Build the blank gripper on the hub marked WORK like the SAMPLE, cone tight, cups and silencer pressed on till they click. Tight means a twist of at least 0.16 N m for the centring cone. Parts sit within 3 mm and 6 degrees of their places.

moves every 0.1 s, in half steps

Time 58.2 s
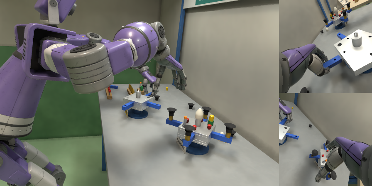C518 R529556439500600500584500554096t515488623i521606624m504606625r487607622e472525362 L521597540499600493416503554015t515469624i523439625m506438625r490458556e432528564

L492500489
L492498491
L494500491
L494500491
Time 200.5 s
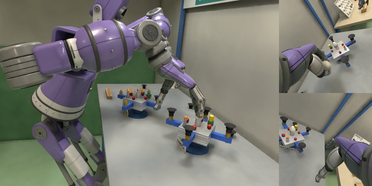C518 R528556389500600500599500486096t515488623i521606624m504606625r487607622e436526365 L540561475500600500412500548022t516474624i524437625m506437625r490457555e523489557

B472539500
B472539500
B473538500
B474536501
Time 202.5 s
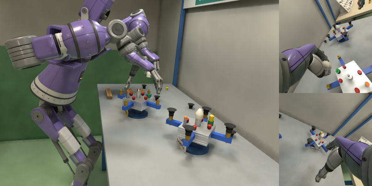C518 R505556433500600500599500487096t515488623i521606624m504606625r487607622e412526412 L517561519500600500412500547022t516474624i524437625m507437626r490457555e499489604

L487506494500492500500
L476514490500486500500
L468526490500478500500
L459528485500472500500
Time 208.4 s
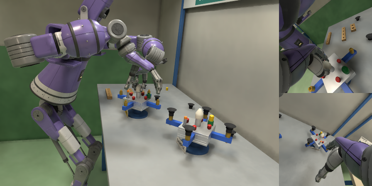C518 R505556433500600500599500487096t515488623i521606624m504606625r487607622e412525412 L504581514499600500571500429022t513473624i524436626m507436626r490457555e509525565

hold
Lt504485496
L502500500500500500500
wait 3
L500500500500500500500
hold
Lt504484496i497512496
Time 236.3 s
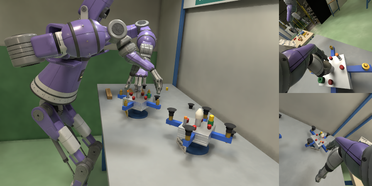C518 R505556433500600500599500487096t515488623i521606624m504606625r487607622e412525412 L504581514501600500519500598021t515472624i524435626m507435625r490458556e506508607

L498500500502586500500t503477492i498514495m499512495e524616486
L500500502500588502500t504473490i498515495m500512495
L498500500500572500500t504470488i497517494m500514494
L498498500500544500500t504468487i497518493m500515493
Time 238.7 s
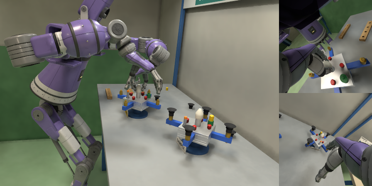C518 R505556433500600500599500486096t515488623i521606624m504606625r487607622e412525412 L503581514499600499595500468020t523472624i523436625m505438625r490457556e511528573

L501500504502518498500
L501498504502516498500t486468487
L501498504502516498500
L501498504502516498500t484468486
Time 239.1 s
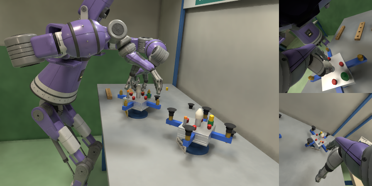C518 R505556433500600500599500486096t515488623i521606624m504606625r487607622e412525412 L503581514499600499591500458019t523471624i524436626m504438624r490457556e511528571

L501498504502516498500e498486488
L501498504502516498500
L501498504502518498500e498482486
L500500502500498500500
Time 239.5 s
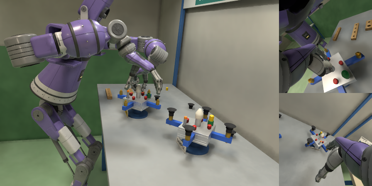C518 R505556433500600500599500486096t515488623i521606624m504606625r487607622e412525412 L503581514499600499586501449019t523471624i524435626m504439624r490457556e510526569

hold
hold
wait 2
Lt491473490i498514496m501509496
Lt494490498i499505499m501503499
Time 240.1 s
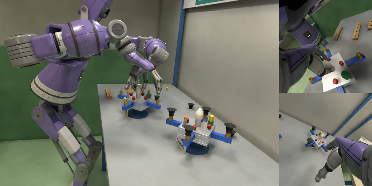C518 R505556433500600500599500486096t515488623i521606624m504606625r487607622e412525412 L503581514498600499589501454020t522472624i524435626m504438624r490457556e511526570

Lt500501500i500499500m500499500
Lt499501500i500499500
Lt499501500i500498500m500497500
L500500500t498501500i500498500m500497500
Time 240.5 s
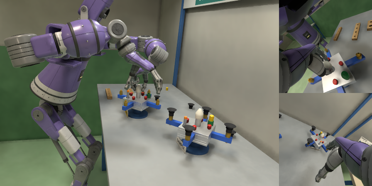C518 R505556433500600500599500487096t515488623i521606624m504606625r487607622e412525412 L503581514499600499588501453025t523474625i524433626m504436625r490457556e511526570

Lt498504500i500495500m500495500r500500501
Lt494510499i500491499m501489500r500501505
Lt493511500i500490500m501488501r500503506
Lt495507500m502492501r500502507
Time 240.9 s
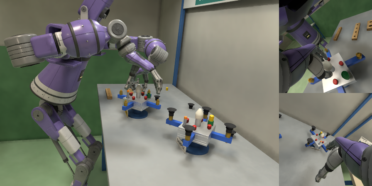C518 R505556433500600500599500486096t515488623i521606624m504606625r487607622e412525412 L503581514499600499588501453046t517484624i524423626m505424625r490460561e511526569

Lt498502500i500497500m501496500r500501505
Lt499500500r500500504
hold
L500492500
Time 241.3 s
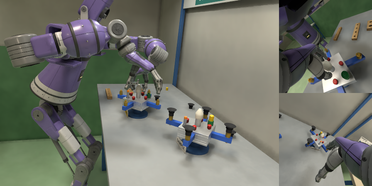C518 R505556433500600500599500486096t515488623i521606624m504606625r487607622e412525412 L503581514499600499588501453049t516485624i524421625m506422625r490460566e511526569

L500480500
L502462502
L503450508500496500500e500472512
L512452522500484500500e502458532
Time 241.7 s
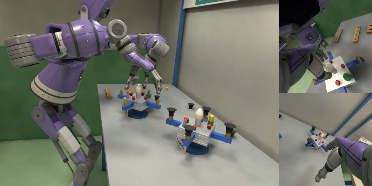C518 R505556433500600500599500487096t515488623i521606624m504606625r487607622e412525412 L504572515499600499589500455049t515485624i524421625m506422625r490460566e511522570

L520460543500472500500e504462558
L530476564500458500500e505480586
L536488577500448500500e502494603
L540500586500442502500e496504613
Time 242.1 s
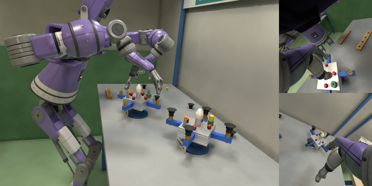C518 R505556433500600500599500487096t515488623i521606624m504606625r487607622e412525412 L511568529500600499599500486049t515485624i524421625m506422625r490460566e511517587

L543504590500440500500e486504616
L543510590500440500500e479516611
L543510590500438500500e471518609
L541516590502438502500e465518600
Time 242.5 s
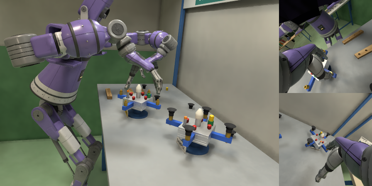C518 R505556433500600500599500487096t515488623i521606624m504606625r487607622e412525412 L520570548500600499595500531049t515485624i524421625m506422625r490460566e507520612

L543518590502440502500e459512591
L543522590500440500500e454510585
L542522588500440498500e449510580
L541524590502438500500e452512570
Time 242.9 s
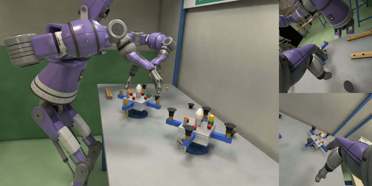C518 R505556433500600500599500487096t515488623i521606624m504606625r487607622e412525412 L529575568501600499571500570049t515485624i524421625m506422625r490460566e497522630

L541524590502440500500e449512564
L542526588500440500500e451514556
L542526588500440500500e450512550
L543528590500438500500e453508543
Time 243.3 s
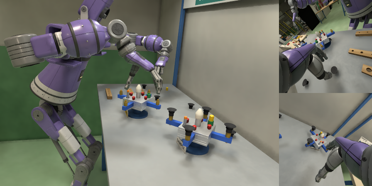C518 R505556433500600500599500487096t515488623i521606624m504606625r487607622e412525412 L538580587500600500533500594049t515485624i524421625m506422625r490460566e487525642

L543530590502438500500
L543534590502440500500
L542532588500440500500
L543532592500438498500
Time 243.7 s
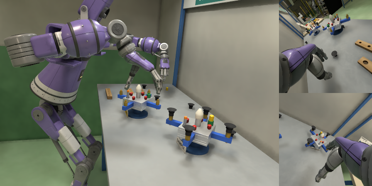C518 R505556433500600500599500486096t515488623i521606624m504606625r487607622e412525412 L547587606499600500488500599049t515485624i524421625m506422625r490460566e479527649

L541534590502440498500
L543538590502440500500
L543540590500440500500e489504506
L542544586500440500500
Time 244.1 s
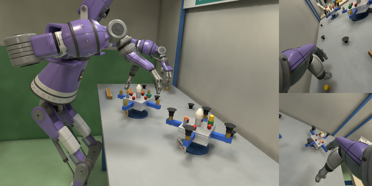C518 R505556433500600500599500486096t515488623i521606624m504606625r487607622e412524412 L556595626499600500446500584049t515485624i524421625m506422625r490460566e475530651

L540544584502442500500
L533546569502452500500
L528544554502462498500
L517538529502478498500
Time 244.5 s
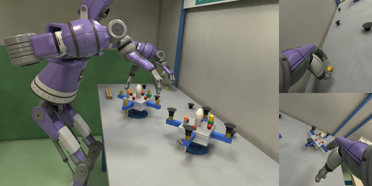C518 R505556433500600500599500486096t515488623i521606624m504606625r487607622e412524412 L562605639499600500422499562049t515485624i524421625m506422625r490460566e476533651

L506528511
L500516502500498500500
hold
hold
hold
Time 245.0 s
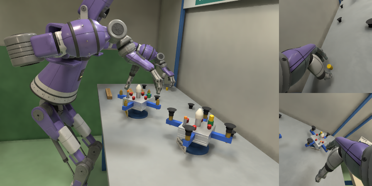C518 R505556433500600500599500486096t515488623i521606624m504606625r487607622e412524412 L562607640499600500421499561049t515485624i524421625m506422625r490460566e477534650

hold
L502508500t500495500i500505500m500504500
L502514498
L502522498500498498500t500495500i500505500m500504500
L500526498502498498500t500499500i500501500m500501500
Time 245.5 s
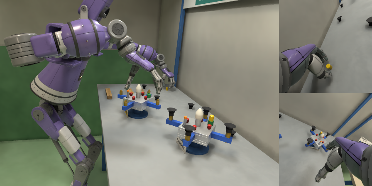C518 R505556433500600500599500486096t515488623i521606624m504606625r487607622e412524412 L563609640499600500421499561041t515481624i524426625m506425625r490460566e477536649

L500524498t500492498i499504499m500503499r500500499
L500518498t499499500i500502500m500501500r500500501
L500510500t500493499i500504500m500503500r500500499
Lt501483496i499509498m500509498r500500497
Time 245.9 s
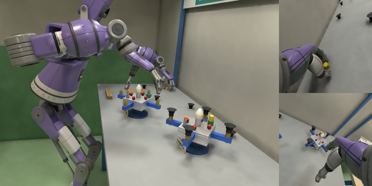C518 R505556433500600500599500486096t515488623i521606624m504606625r487607622e412524412 L563614640500600501420500560034t515477624i524429625m506427625r490460566e478537649

Lt500499500i500501500m500501500r499500500
Lt499507502i500496501r500500502
Lr500500502
Lt500499501i500504500m500503501
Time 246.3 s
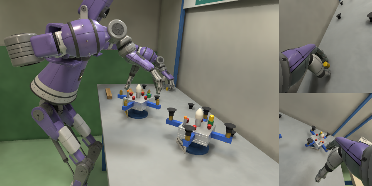C518 R505556433500600500599500486096t515488623i521606624m504606625r487607622e412524412 L563614640500600501420500560032t515476624i523429626m506429625r490460566e478537649

Lt500494500
Lt500493500i500506500m500504501
Lt500495500i500505500m500505500
Lt500496500i500505500m500505500
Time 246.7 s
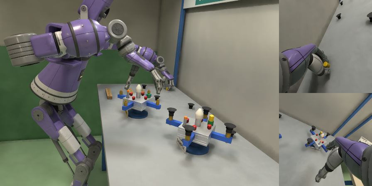C518 R505556433500600500599500486096t515488623i521606624m504606625r487607622e412524412 L563614640500600501420500560019t515469625i523436625m506434626r490460566e478537649

Lt500495500i500505500m500506500
Lt500495500i500505500m500505500
Lt500500499i500501500m500506500
Lt500496499i500502499m500502499
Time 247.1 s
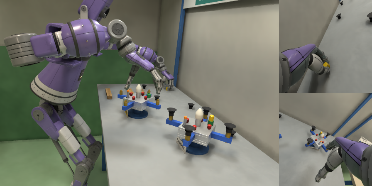C518 R505556433500600500599500486096t515488623i521606624m504606625r487607622e412524412 L563614640500600501420500560012t515467625i524440626m506440626r490460566e478537649

Lt501490497i499504498m500503498r500500499
L500496500t501486496i499506498m500503497r500500497
L500488498m500504498
L497476492t501489497m500505498r500500497
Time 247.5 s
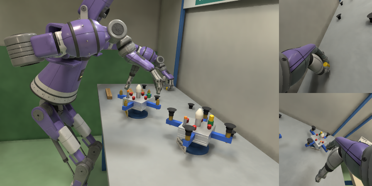C518 R505556433500600500599500486096t515488623i521606624m504606625r487607622e412524412 L563613639500600501420500560010t515465624i524440625m506440625r490460564e478537649

L492466477r500500497
L484458456e477468518
L475452431r500500497e471466521
L469454416t502487496i499507498m500506498e469472520
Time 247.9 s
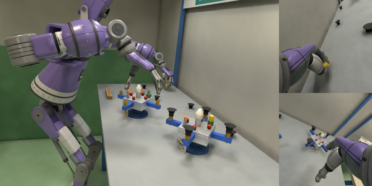C518 R505556433500600500599500486096t515488623i521606624m504606625r487607622e412525412 L559604631500600501420500560010t515466624i524440625m506440625r490460560e473531653

L465458409498502500500t502486495m500507497r500499497e474478515
L464458403t502485495i498508497e483480509
L464462403r500499498
L464464403r500499499
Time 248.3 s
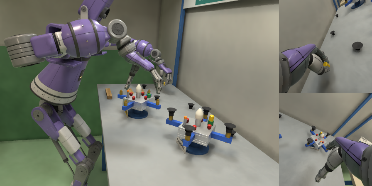C518 R505556433500600500599500486096t515488623i521606624m504606625r487607622e412525412 L552596610501600500421500561010t515465624i524440625m506440625r490459557e469527655

L464466403500502500500r500499499
L464466401
L464468401
L464470399498502502500e531484482
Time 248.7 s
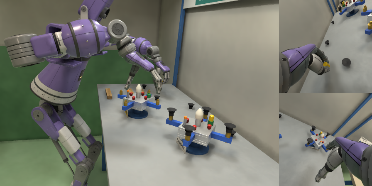C518 R505556433500600500599500486096t515488623i521606624m504606625r487607622e412525412 L545589592501600501421500561010t515465624i523440625m506440625r490458556e471525654

L464472401e540478475
L464472401498502500500e542478472
L462474399
L464474399
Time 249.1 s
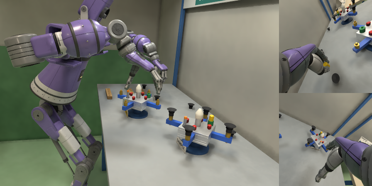C518 R505556433500600500599500486096t515488623i521606624m504606625r487607622e412525412 L536582568501600500422500562010t515465624i523440625m506440625r490458556e480521648

L464476401
L464476399500502500500e560476440
L461478397e560474428
L462480399500502500500e559476422
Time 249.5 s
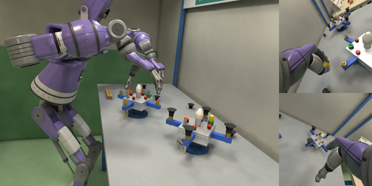C518 R505556433500600500599500486096t515488623i521606624m504606625r487607622e412525412 L529577547501600501422500563010t515465624i523440625m506440625r490458556e493516635

L462484399e558480414
L464488403498502500500e551486412
L467494406e545488411
L472502424
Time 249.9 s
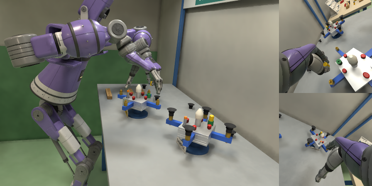C518 R505556433500600500599500486096t515488623i521606624m504606625r487607622e412525412 L522575528500600500423500564010t515465624i523441625m506440625r490458556e504513616

L480514445500502500500
L488522468
L496526487
L498520498
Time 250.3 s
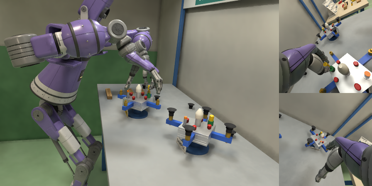C518 R505556433500600500599500487096t515488623i521606624m504606625r487607622e412525412 L518579517500600500424500564010t515465624i523441625m506440625r490458556e508515607

L500512500
L500504500
hold
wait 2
L498502502
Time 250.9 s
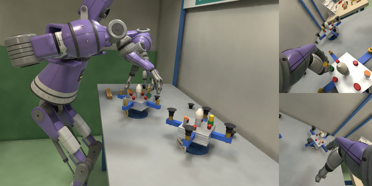C518 R505556433500600500599500486096t515488623i521606624m504606625r487607622e412525412 L518580517500600500424500565010t515465624i523441625m506440625r490458556e508516607

L498504502
L498508500
L500508500t500486495i499507498r500499499
L500508500
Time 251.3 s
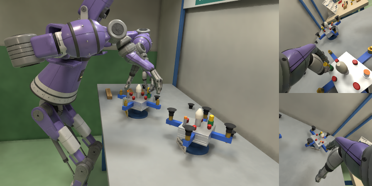C518 R505556433500600500599500486096t515488623i521606624m504606625r487607622e412525412 L517582518500600500424500565010t515465624i523441625m506440625r490457556e508517607

L500508500
L500510500
L500508500
L500510500
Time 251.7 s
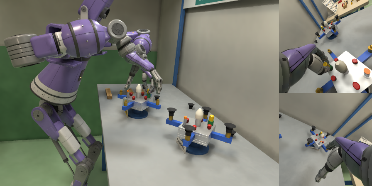C518 R505556433500600500599500486096t515488623i521606624m504606625r487607622e412525412 L517583518500600500424500564010t515465624i524441625m506440625r490457555e508518607

L500508500
L500508500
L500506500
L500506500
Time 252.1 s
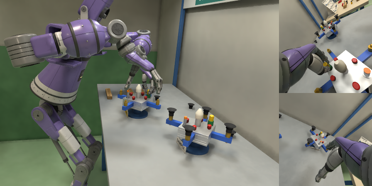C518 R505556433500600500599500486096t515488623i521606624m504606625r487607622e412525412 L517585518501600500424501565010t515465624i524441625m506440625r490457555e508519607

hold
hold
L500500500
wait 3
Lt500490497i499504499m500505498
Lt500497499i500501499m500502499
Lt500501500i500499500m500499500
Lt500501500i500499500m500499500
Lt500502500i500498500m500498500
Lt500502500i500497500m500497500
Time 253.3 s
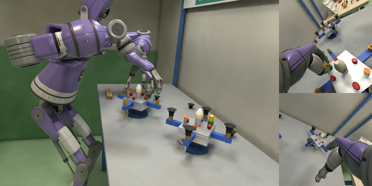C518 R505556433500600500599500486096t515488623i521606624m504606625r487607622e412525412 L517585518500600500424500564014t515468624i524439625m506438625r490457555e508519607

Lt500506500i500493500m500494500r500501502
Lt500511500i500489500m500489500r500502506
Lt500515500i500485500m500486500r500503507
Lt500515500i500485500m500486500r500502506
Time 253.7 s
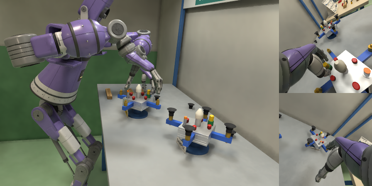C518 R505556433500600500599500486096t515488623i521606624m504606625r487607622e412525412 L517585518500600500424500564037t515478624i524427625m506427625r490459561e508519607

Lr500501505
Lr500500503
hold
hold
L500498500
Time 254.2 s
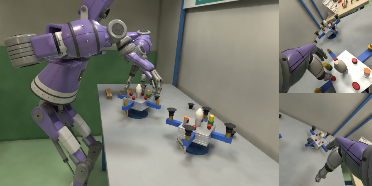C518 R505556433500600500599500486096t515488623i521606624m504606625r487607622e412525412 L517585518500600500424500565056t515488624i524418625m506418625r490460565e508519607

L500492500
L500482502
L501466504
L504458511500502500500
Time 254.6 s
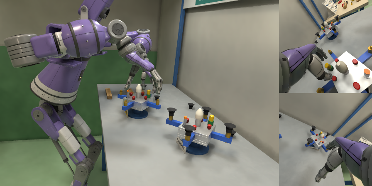C518 R505556433500600500599500486096t515488623i521606624m504606625r487607622e412525412 L517581518501600500424500565056t515488624i524418625m506418625r490460565e508517608

L510464535500506500500
L519476560500508500500r500500501e470482570
L527494583500512500500
L531506594500516500500
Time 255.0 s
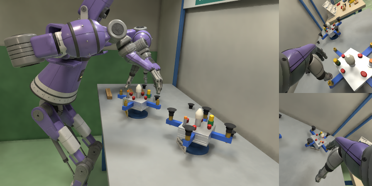C518 R505556433500600500599500487096t515488623i521606624m504606625r487607622e412525412 L520575527501600500427501568056t515488624i524418625m506418625r490460566e502514621

L533518602500516502500
L532526598500516502500
L534534600502516500500e441520569
L534540598502516500500e444518561
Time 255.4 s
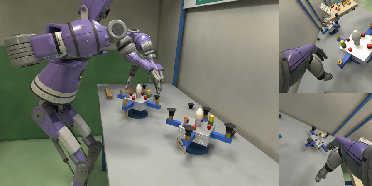C518 R505556433500600500599500487096t515488623i521606624m504606625r487607622e412525412 L528581551500600500437500577056t515489624i524418625m506418625r490460566e489519640

L531546592500514500500e450522548
L528554588500514500500
L527560581502514500500
L523572571502512502500
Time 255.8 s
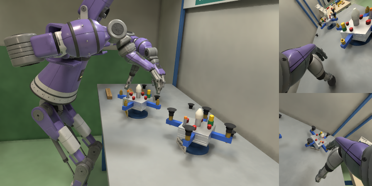C518 R505556433500600500599500486096t515488623i521606624m504606625r487607622e412524412 L534592569500600500445500583056t515489624i524418625m506418625r490460566e480524648

L517568550500508500500
L510562531
L504544513502502500500
L501528504502502500500
